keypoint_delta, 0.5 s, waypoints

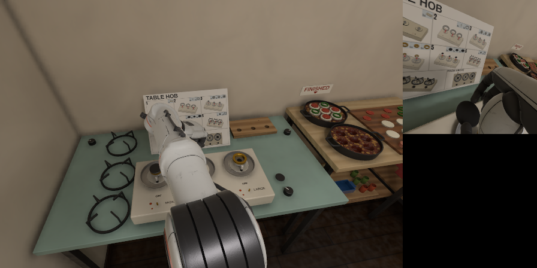R -59 614 588, -4 100 4, 64 0 77, 30, tips 22 32 157, 23 102 159, 9 64 89, -14 61 79, -31 59 73. Base. Camera 762, 0 67 74, 100 0 0

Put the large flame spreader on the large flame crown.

R671500473505499526503499481t500507498i501493498m500500500r500500500l501500501 B500500500
